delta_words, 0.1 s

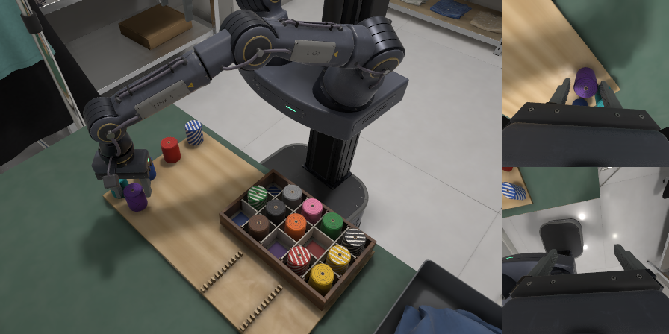R -214 520 1031, 0 100 0, -66 0 75, 110. L -283 714 542, 0 100 0, -100 0 -2, 57. Base. Camera 780, -1 76 65, 100 1 0

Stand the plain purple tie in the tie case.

R right 0 tipaway 0 L right 0 close 17 B500500500
